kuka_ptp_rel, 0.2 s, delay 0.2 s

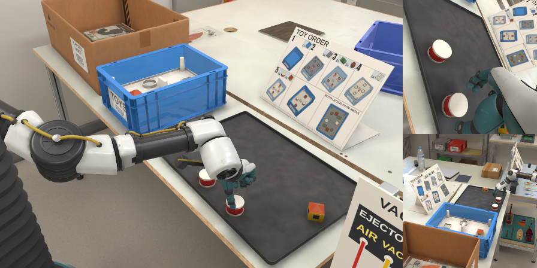R joints 13 66 54 89 -58 -62, 386 -705 64, 6 -17 -98, 95 31 0, 63, tips 15 8 124, 24 85 125, 6 86 125, -10 40 66, -22 39 60. Torso joints 452. Base. Camera -231 -1023 746, 67 46 -58, 56 -83 -1

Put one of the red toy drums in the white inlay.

PTP_REL {A1 0.99, A2 -1.14, A3 -1.48, A4 -0.78, A5 -0.01, A6 -1.25}
GRIP(63.4)
